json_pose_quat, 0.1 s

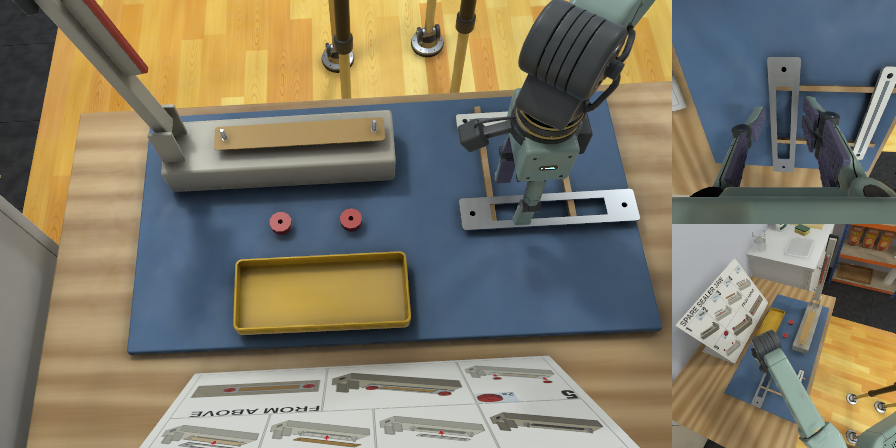R 789 -23 869, 6 0 -100, -99 13 -6, 48. Camera 1113 -260 1580, -42 2 -91, 16 98 -6
{"arm": {"position": [0.789, -0.023, 0.869], "rotation": [0.021, -0.660, 0.751, -0.020], "gripper": 0.048}}

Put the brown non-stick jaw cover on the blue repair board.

{"arm": {"position": [0.773, -0.063, 0.910], "rotation": [0.092, -0.654, 0.744, -0.101]}}
